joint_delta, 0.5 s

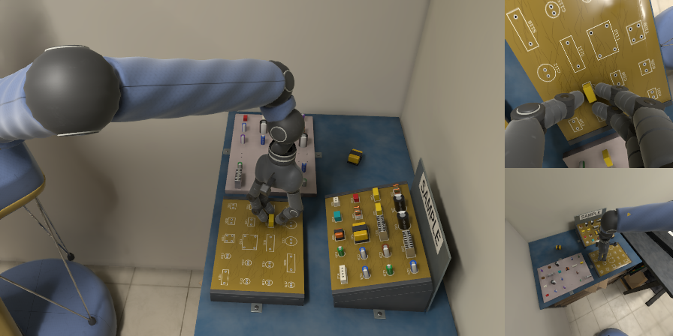R joints 10 123 -29 112 -64 27 3, 440 -754 44, -5 4 -100, -22 97 5, 13, tips 0 -19 177, 15 18 179, -15 16 178. Torso joints 548. Base. Camera -195 -1270 928, 55 50 -67, 68 -73 0

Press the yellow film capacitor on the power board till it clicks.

R517510497495496528487501t500501500i500499499m500501500 B500500500
